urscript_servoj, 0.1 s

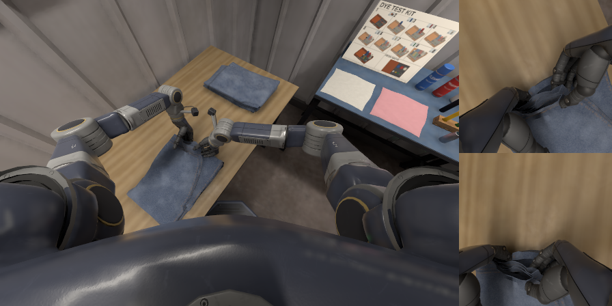R joints 10 53 -98 77 56 -50 142, 407 149 884, -15 85 -51, 37 -43 -83, 21, tips 15 27 125, 21 62 126, 4 64 125, -12 65 122, -28 67 109. L joints 35 63 -96 59 79 -87 3, 422 222 884, -78 24 -59, -50 34 80, 96, tips 15 12 123, 21 -106 124, 4 -106 126, -13 -107 121, -28 -105 102. Torso joints 699. Base. Head 0 66. Camera 94 1 1537, 41 0 -91, 0 -100 0
servoj([0.1685, 0.9279, -1.7075, 1.3379, 0.9776, -0.8759, 2.4784]) # right
rq_move(200) # right
set_thumb([0.015, 0.027, 0.125]) # right
set_index([0.021, 0.062, 0.126]) # right
set_middle([0.004, 0.064, 0.125]) # right
set_ring([-0.012, 0.065, 0.122]) # right
set_little([-0.028, 0.067, 0.109]) # right
servoj([0.6168, 1.0949, -1.6827, 1.0370, 1.3712, -1.5233, 0.0499]) # left
rq_move(0) # left
set_thumb([0.015, 0.012, 0.123]) # left
set_index([0.021, -0.106, 0.124]) # left
set_middle([0.004, -0.106, 0.126]) # left
set_ring([-0.013, -0.107, 0.121]) # left
set_little([-0.028, -0.105, 0.102]) # left
set_torso([0.699])
set_base([0.000, 0.000, 0.0000])
set_head([0.0015, 1.1499])

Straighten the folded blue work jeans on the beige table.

servoj([0.1725, 0.9265, -1.7087, 1.3382, 0.9788, -0.8760, 2.4746]) # right
rq_move(227) # right
set_thumb([0.015, 0.032, 0.125]) # right
set_index([0.021, 0.054, 0.125]) # right
set_middle([0.004, 0.059, 0.125]) # right
set_ring([-0.012, 0.060, 0.122]) # right
set_little([-0.028, 0.062, 0.109]) # right
set_thumb([0.015, 0.012, 0.124]) # left
set_index([0.021, -0.105, 0.124]) # left
set_middle([0.004, -0.106, 0.125]) # left
set_little([-0.028, -0.104, 0.102]) # left
set_base([0.000, 0.000, -0.0003])
